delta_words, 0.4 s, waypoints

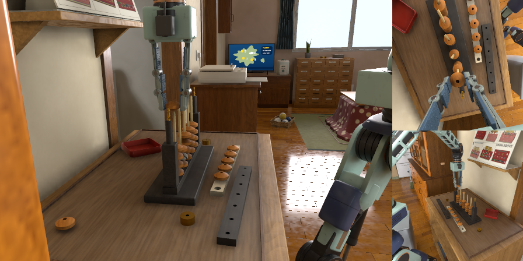R -51 121 668, 0 100 1, 99 0 -17, 33. Base. Camera 339, 0 27 96, 100 2 0

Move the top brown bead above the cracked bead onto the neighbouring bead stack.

R right 1 down 37 near 1 close 6 B500500500
